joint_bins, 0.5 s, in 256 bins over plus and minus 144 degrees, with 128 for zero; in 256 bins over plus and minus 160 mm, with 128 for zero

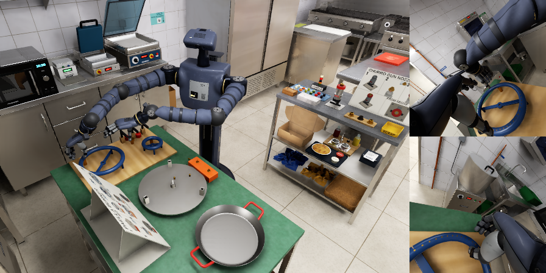R joints 86 32 -83 48 -131 79 -106, 735 -402 961, 0 0 -100, 57 -82 0, 38, tips 15 20 124, 21 73 125, 4 73 125, -12 74 122, -28 76 109. L joints 86 1 -82 71 62 -36 24, 616 -230 1055, 25 -36 -90, -51 74 -44, 96, tips 15 12 123, 21 -106 124, 4 -106 125, -13 -107 122, -28 -104 102. Torso joints 675. Base. Camera 1436 545 1819, -76 -29 -59, -37 93 2

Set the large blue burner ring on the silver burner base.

128 128 128 128 128 128 128 100 128 128 128 128 128 128 128 128 128 128 128 128 128 128 128 125 128 127 128 124 130 129 217 128 119 129 128 137 129 128 138 128 128 138 128 128 135 131 128 128 128 128
